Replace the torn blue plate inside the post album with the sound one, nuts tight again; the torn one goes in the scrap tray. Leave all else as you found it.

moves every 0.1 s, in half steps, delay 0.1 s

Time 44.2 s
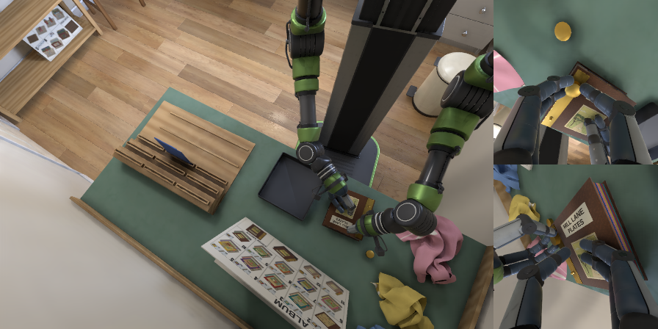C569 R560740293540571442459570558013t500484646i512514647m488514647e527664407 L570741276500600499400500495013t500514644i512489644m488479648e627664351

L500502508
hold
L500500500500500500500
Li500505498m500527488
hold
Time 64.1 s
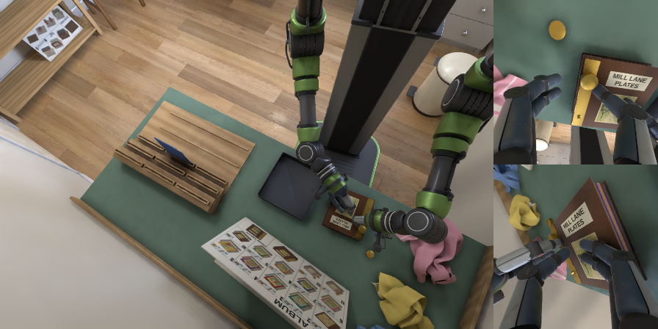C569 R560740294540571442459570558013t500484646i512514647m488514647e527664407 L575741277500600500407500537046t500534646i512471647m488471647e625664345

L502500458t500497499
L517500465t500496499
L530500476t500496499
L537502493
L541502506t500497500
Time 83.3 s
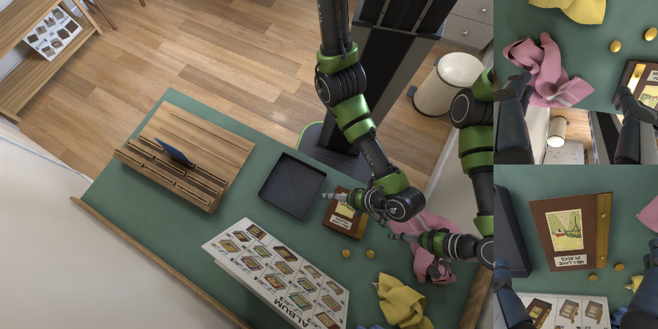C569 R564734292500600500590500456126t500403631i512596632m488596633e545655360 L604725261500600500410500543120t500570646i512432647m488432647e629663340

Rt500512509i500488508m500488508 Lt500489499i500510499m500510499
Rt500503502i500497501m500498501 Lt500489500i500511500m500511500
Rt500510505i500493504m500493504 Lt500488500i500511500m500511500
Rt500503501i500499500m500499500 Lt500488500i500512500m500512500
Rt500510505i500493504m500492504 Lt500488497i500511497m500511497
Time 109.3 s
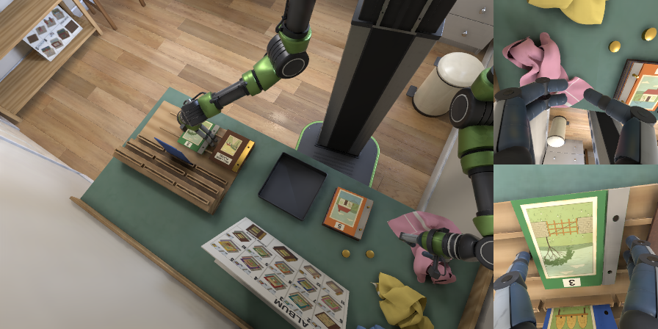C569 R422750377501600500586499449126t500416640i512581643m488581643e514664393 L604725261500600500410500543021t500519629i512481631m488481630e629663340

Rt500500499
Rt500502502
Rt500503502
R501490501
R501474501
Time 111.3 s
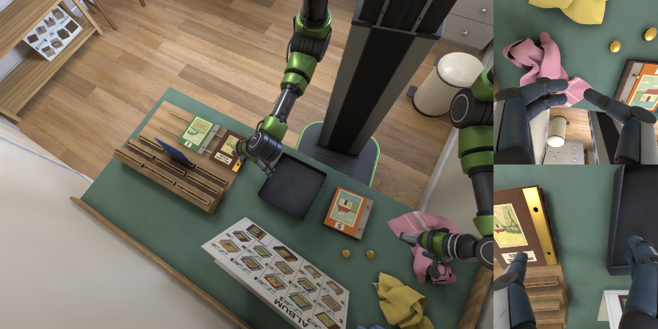C569 R488737333500600500586500450126t500418641i512582642m488582642e530665405 L604725261500600500410500543021t500519629i512481631m488481630e629663340

R624488423500492497500
R608488435500492497500
R583492449
R563494462499496499500
R547496471
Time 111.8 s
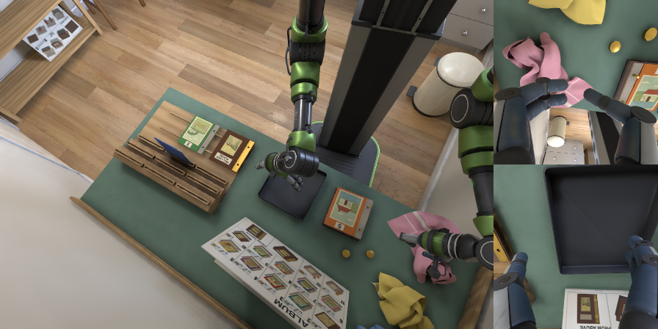C569 R507735321500600500589500454126t500418641i512582642m488582642e528665398 L604725261500600500410500543021t500519629i512481631m488481630e629663340

R553494469499496499500
R570492455499494499500
R595490441500492497500
R615490431501492499500
R628490427500494500500
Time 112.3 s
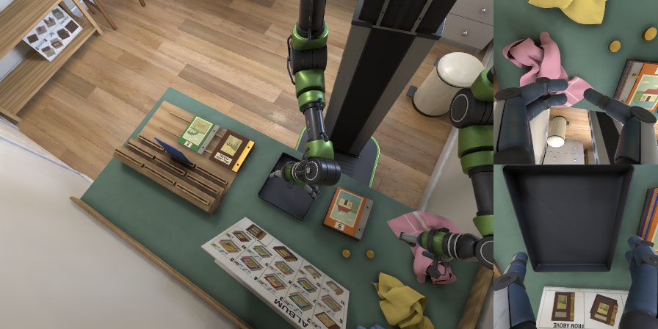C569 R521734311500600500590500457126t500418641i512582642m488582642e529664388 L604725262500600500410500543021t500519629i512481631m488481630e629663340

R634492428500494500500
R639494433
R643496438
R639498448499502499500
R627500456499504499500
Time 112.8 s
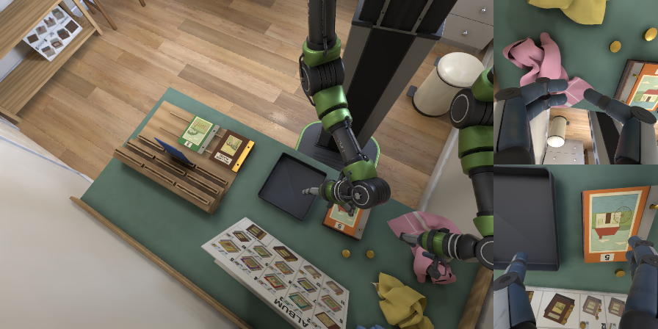C569 R550733296499600500591501459126t500418641i512582642m488582642e538660369 L604725261500600500410500543021t500519629i512481631m488481630e629663340

R599508470499506499500
R560520483
R527524494
R508518500
hold
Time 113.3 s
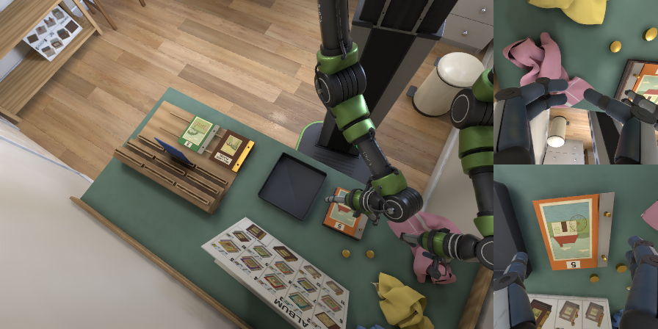C569 R563737292500600500590500457126t500418641i512582642m488582642e545655360 L604725261500600500410500543021t500519629i512481631m488481630e629663340

hold
hold
hold
R501514501t500501500i500499501m500499501
R501530501500500497500
R501542501
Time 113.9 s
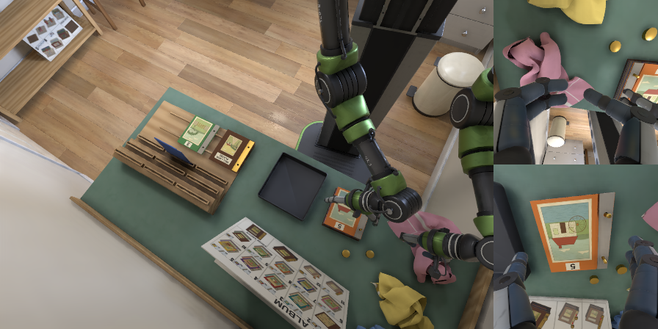C569 R563738292500600500590500457126t500418642i512581642m488582642e545655359 L604725261500600500410500543021t500519629i512481631m488481630e629663340

R501544501
R500538503499500499500
R500530503
hold
R498508504
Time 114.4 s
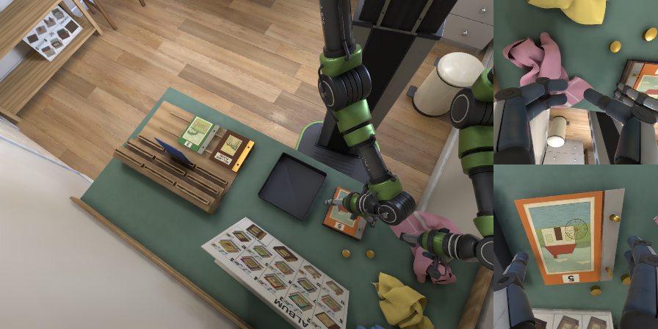C569 R563747292501600500590499457126t500419642i512581643m488581643e547653356 L604725261500600500410500543021t500519629i512481631m488481630e629663340

R500502503
hold
hold
hold
R499498501t500506504i500490504m500490504
Rt500509504i500486504m500487504
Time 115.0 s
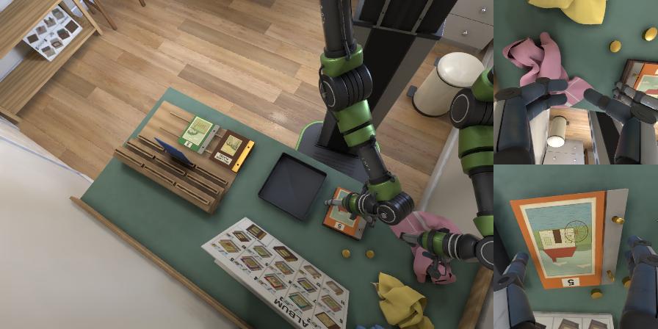C569 R564747292501600500590499457126t500420642i512579644m488579644e547653355 L604725261500600500410500543021t500519629i512481631m488481630e629663340

Rt500510503m500488503
Rt500510501i500489501m500489501
Rt500503501i500499500m500499500
Rt500505503i500497502m500497502
Rt500509505i500494503m500494503
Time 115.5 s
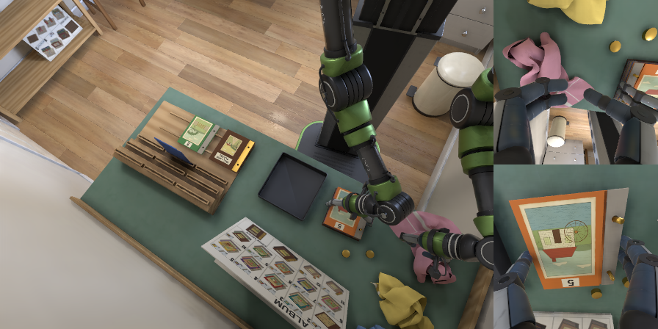C569 R563747292501600500590499457126t500427645i512570646m488570646e547652355 L604725261500600500410500543021t500519629i512481631m488481630e629663340

Ri500492503
Rt500509503i500492502m500493502
hold
hold
Rm500493502
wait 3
R497494503
R497492503
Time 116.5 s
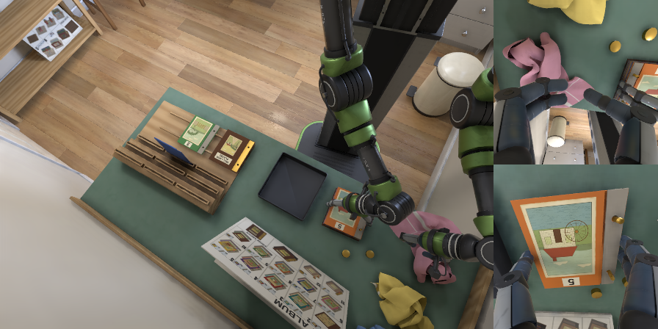C569 R563747292501600500590499457125t500427646i512569647m488570647e547653355 L604725261500600500410500543021t500519629i512481631m488481630e629663340

R497488503
R500484503
R500480503
R500478503
R499476501
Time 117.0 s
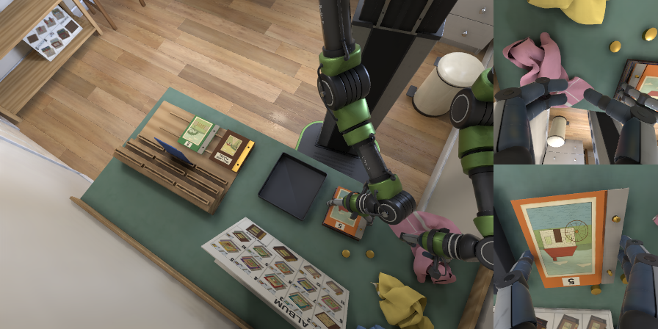C569 R563744292501600499590499457125t500428646i512569647m488570647e546654357 L604725261500600500410500543021t500519629i512481631m488481630e629663340

R499476501
R500476503
R500478503
R498484504
hold
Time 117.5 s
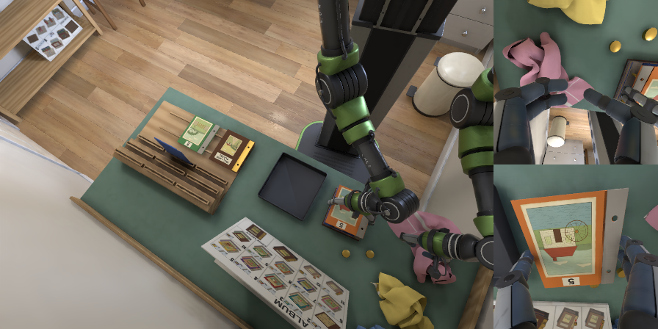C569 R563740292501600499590499457125t500428646i512569647m488570647e545655359 L604725261500600500410500543021t500519629i512481631m488481630e629663340

hold
hold
hold
R488496505
R474492510
R455488516
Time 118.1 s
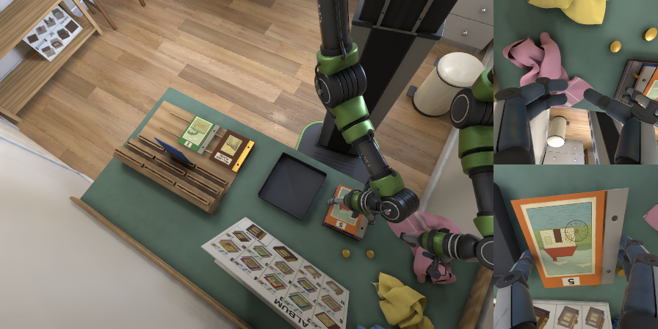C569 R561739293501600500590499457125t500428646i512569647m488570647e544656360 L604725261500600500410500543021t500519629i512481631m488481630e629663340

R444486518500498500500
R445486520
R454488517500498500500
R465492515
R470494511
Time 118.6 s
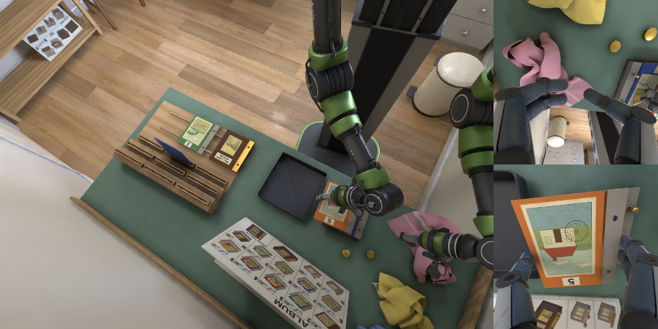C569 R552737296502600500591498458125t500428646i512569647m488570647e539659367 L604725261500600500410500543021t500519629i512481631m488481630e629663340

R464492514
R451490520
R429488529
R413490538
R403490545
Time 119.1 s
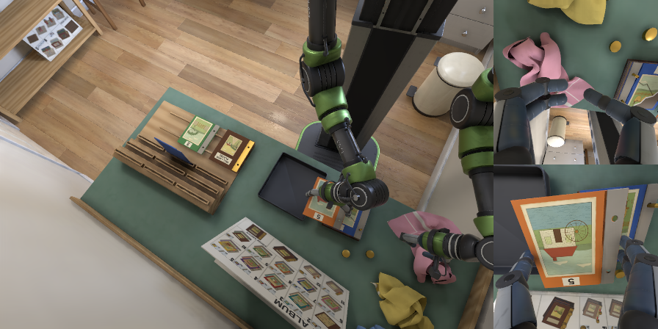C569 R541735300502600500591498458125t500428646i512569647m488570647e534662375 L604725261500600500410500543021t500519629i512481631m488481630e629663340

R397490550
R395492554
R395494554
R397496556499502501500
R396498558
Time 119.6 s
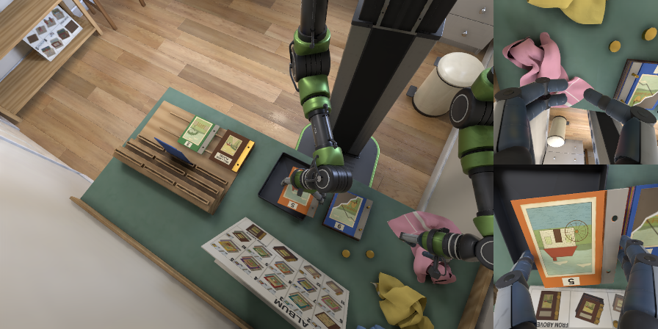C569 R520734311502600499591498458125t500428646i512569647m488570647e528664389 L604725261500600500410500543021t500519629i512481631m488481630e629663340

R399498561500504503500
R400500563500504503500
R400500563t500507502i500491502
R402500564501504501500
R400500566501504501500
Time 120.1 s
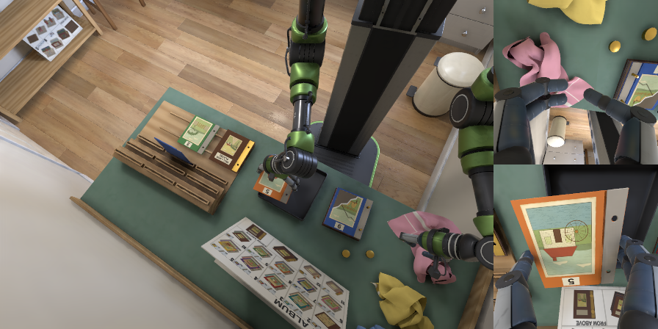C569 R499734323502600499589498455125t500427645i512569647m488569647e528665400 L604725261500600500410500543021t500519629i512481631m488481630e629663340

R402502567500504503500
R403502566499504501500
R405502567500504503500
R405502567500504503500
R407502565
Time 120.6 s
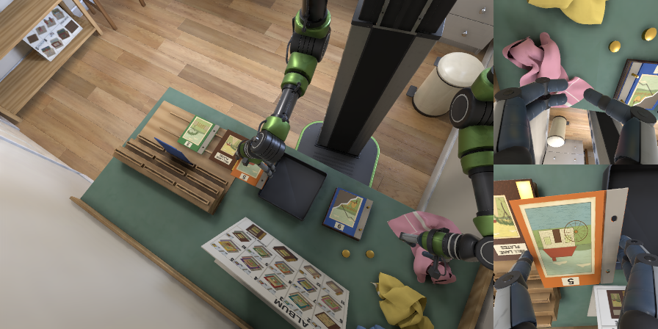C569 R479734337502600499588498453125t500427645i512569647m488569647e532665405 L604725261500600500410500543021t500519629i512481631m488481630e629663340

R435502548
R465500527501502501500
R488500511
hold
hold
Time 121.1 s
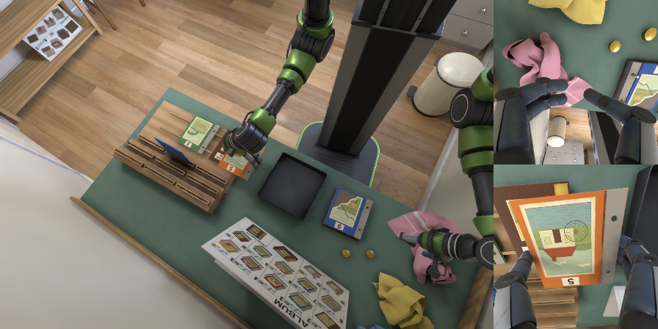C569 R470735343501600500588499452125t500427645i512569647m488569647e533664405 L604725261500600500410500543021t500519629i512481631m488481630e629663340

hold
hold
hold
R503500500
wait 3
R469500522
